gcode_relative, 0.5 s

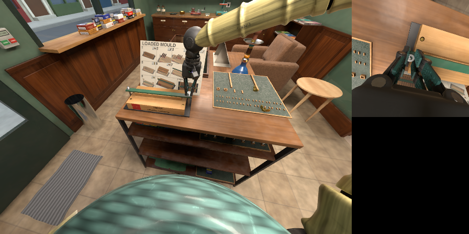R 654 7 124, 0 0 -100, 7 100 0, 15. Camera 129 10 492, 66 9 -74, 13 -99 0

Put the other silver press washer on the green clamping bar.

G91 G1 X6.3 Y-1.8 Z-4.9 A0.0 B0.0 C0.0 S9.4
